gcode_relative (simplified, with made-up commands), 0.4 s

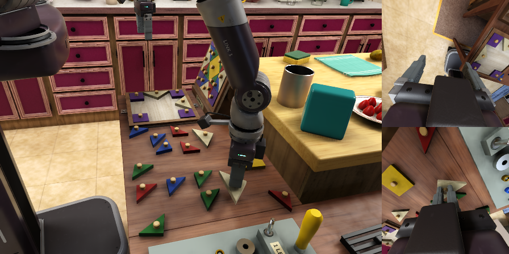R 438 -457 59, 0 -1 -100, -60 -80 0, 13. L 450 281 197, 1 0 -100, 0 -100 0, 94. Base. Camera 132 -820 502, 37 74 -55, 91 -42 5

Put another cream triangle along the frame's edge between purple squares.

T1 G91 G1 X-6.5 Y80.2 Z13.3 A0.1 B0.2 C18.7 S0.0
